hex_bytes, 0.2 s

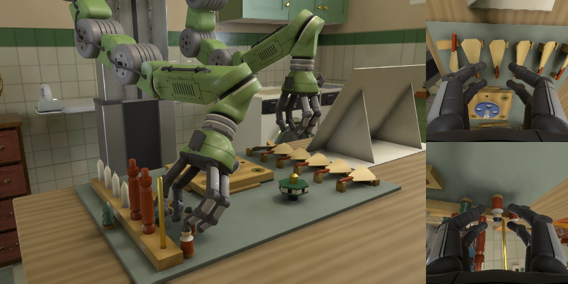R -52 260 513, -37 79 -49, 80 0 -60, 38, tips 18 -27 146, 18 27 147, -18 27 146, -18 -27 147. L 218 198 892, -6 100 -4, 54 0 -84, 38, tips 18 27 147, 18 -27 147, -18 -27 147, -18 27 147. Base. Camera 309, 0 25 97, 100 1 0

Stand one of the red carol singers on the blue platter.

800800800800800800C088008368018007B47FF8007C77FE8008407FF800800800800800800B2C800800800800800800800800800800800800800800800
